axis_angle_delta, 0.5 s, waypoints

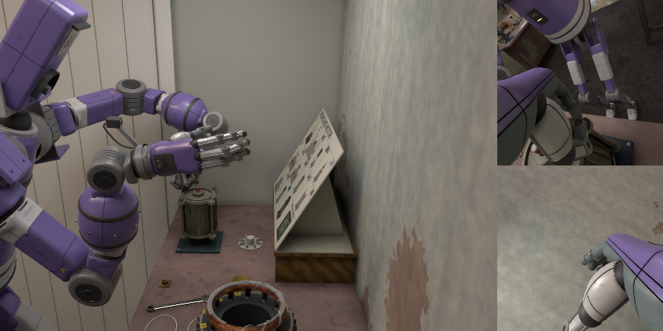R 545 -237 490, 83 53 17, 52 -85 10, 96, tips 15 -12 123, 21 106 124, 4 106 125, -13 107 122. L 440 271 161, 0 -1 -100, 84 54 -1, 2, tips 18 -34 107, 18 -57 108, 7 -44 63, -10 -42 56. Base. Camera 525 -1099 747, 7 93 -35, 100 -8 0

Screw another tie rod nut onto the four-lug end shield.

right position: 0.0 -0.1 0.0; rotation: -0.33 -0.86 0.39 0.2; thumb: 0.0 0.0 0.0
left position: -0.3 0.1 0.0; rotation: 0.01 -0.01 -1.00 55.9; gripper: 0.1; thumb: 0.0 -0.7 -0.3; index: 0.1 0.7 -0.4; middle: 0.0 0.0 0.0; ring: 0.0 0.0 0.0
base: 0.0 0.0 0.0
